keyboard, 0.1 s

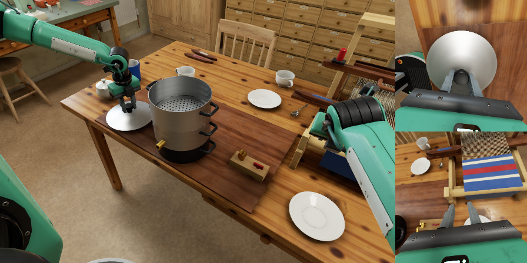R 344 440 442, 31 78 54, 86 1 -51, 32. L -277 603 786, -1 100 -1, 76 1 65, 34. Base. Camera 661, 0 68 73, 100 0 0

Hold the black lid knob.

L> e12 x34
